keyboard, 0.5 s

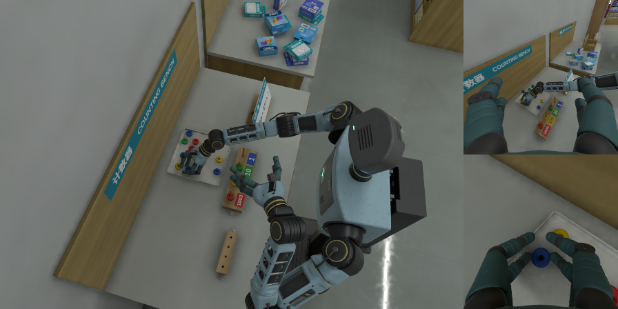R -168 1368 638, -63 72 -29, -42 0 91, 15, tips 19 -16 131, 19 16 131, -19 22 131, -19 -22 131. L 94 869 407, -31 33 89, 95 7 30, 112, tips 19 66 131, 19 -66 131, -19 -66 131, -19 66 131. Base. Camera 1399, 3 89 46, 100 -3 0

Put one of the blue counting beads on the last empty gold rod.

R> d16 r42 w3 x13 thumb 0 3 -1 index 0 -5 -2 middle 0 -5 -2 ring 0 5 -2
